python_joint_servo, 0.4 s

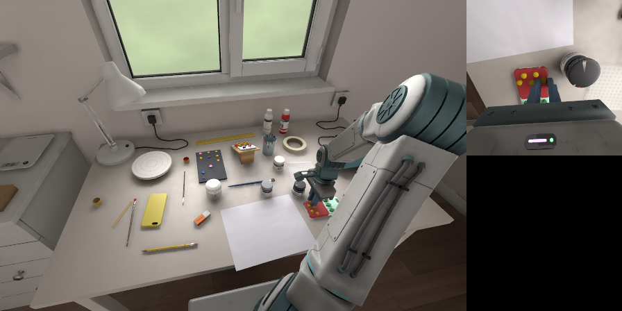R joints 57 29 24 122 -22 33 73, 400 -249 771, 0 0 -100, 100 0 0, 14. Torso joints 403. Base. Head -11 42. Camera 5 134 1421, 72 -14 -67, -20 -98 0
arm.servo_j([0.988, 0.512, 0.425, 2.121, -0.377, 0.580, 1.282])
arm.gripper.move(0.014)
torso.move(0.403)
base.move(0.000, 0.000, 0.000)
head.move(-0.197, 0.740)

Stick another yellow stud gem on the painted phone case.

arm.servo_j([0.994, 0.506, 0.428, 2.121, -0.371, 0.583, 1.275])
